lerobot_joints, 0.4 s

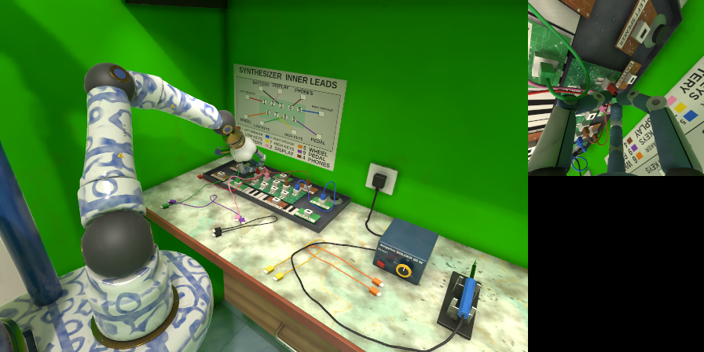R joints -72 49 -59 100 68 24 -27, 616 278 950, 61 10 -79, 78 11 61, 8, tips 0 -15 144, 8 5 142, -10 6 142. Torso joints 524. Base. Camera -34 -445 1427, 61 63 -47, 73 -68 3
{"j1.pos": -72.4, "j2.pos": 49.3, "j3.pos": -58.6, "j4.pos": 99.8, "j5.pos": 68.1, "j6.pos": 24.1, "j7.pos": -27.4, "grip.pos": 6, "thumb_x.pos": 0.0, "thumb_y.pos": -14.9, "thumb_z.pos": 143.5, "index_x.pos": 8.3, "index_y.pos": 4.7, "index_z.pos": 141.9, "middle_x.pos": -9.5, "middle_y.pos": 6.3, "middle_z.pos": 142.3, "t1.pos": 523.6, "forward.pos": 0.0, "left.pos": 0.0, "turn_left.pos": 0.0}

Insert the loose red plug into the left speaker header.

{"j1.pos": -75.0, "j2.pos": 50.1, "j3.pos": -69.4, "j4.pos": 91.2, "j5.pos": 58.8, "j6.pos": 46.7, "j7.pos": -5.4, "grip.pos": 22, "thumb_x.pos": 0.0, "thumb_y.pos": -24.3, "thumb_z.pos": 146.4, "index_x.pos": 20.4, "index_y.pos": 12.2, "index_z.pos": 146.2, "middle_x.pos": -20.5, "middle_y.pos": 11.5, "middle_z.pos": 146.7, "t1.pos": 524.0, "forward.pos": 0.0, "left.pos": 0.1, "turn_left.pos": 0.0}
